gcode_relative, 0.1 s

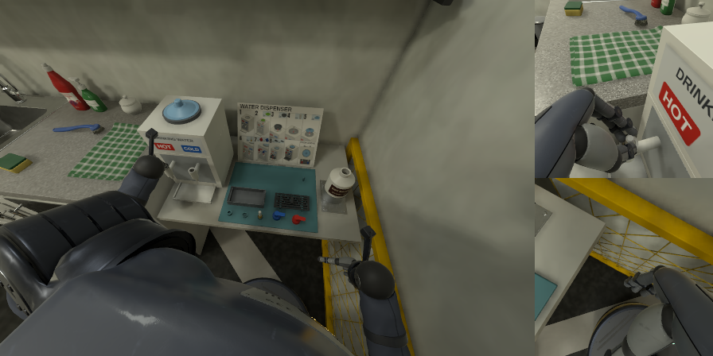R 326 -105 121, 6 58 -81, 36 -77 -53, 96, tips 15 -12 123, 21 106 124, 4 106 125, -13 107 122, -28 104 102. L 320 609 224, 57 19 -80, 38 -93 5, 5, tips 15 -34 124, 25 -54 126, 6 -55 125, -10 -42 59, -21 -41 54. Base. Head 28 54. Camera 114 34 764, 52 28 -81, 47 -88 0

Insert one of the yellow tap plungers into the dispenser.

T2 G91 G1 X0.0 Y0.0 Z0.0 A0.0 B0.0 C0.0 S0.0
T2 M100 (thumb) 0.3 1.3 0.4
T2 M100 (index) 0.4 -1.7 0.6
